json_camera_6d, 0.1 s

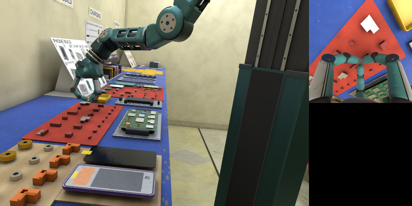R -248 -7 810, -8 96 26, 96 1 27, 14, tips 0 -15 137, 13 8 137, -14 8 137. Base. Camera 262, 9 -96 -25
{"arm": {"position": [-0.248, -0.007, 0.810], "rotation": [-0.261, -0.271, 0.927, 0.962, 0.011, 0.274], "gripper": 0.014, "thumb": [0.000, -0.015, 0.137], "index": [0.013, 0.008, 0.137], "middle": [-0.014, 0.008, 0.137]}, "base": [0.000, 0.000, 0.000]}

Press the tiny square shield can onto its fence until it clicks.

{"arm": {"position": [-0.233, -0.004, 0.797], "rotation": [-0.553, -0.253, 0.794, 0.829, -0.075, 0.554], "gripper": 0.000, "thumb": [0.000, -0.012, 0.135], "index": [0.008, 0.005, 0.134], "middle": [-0.009, 0.005, 0.133]}, "base": [0.000, 0.000, 0.000]}
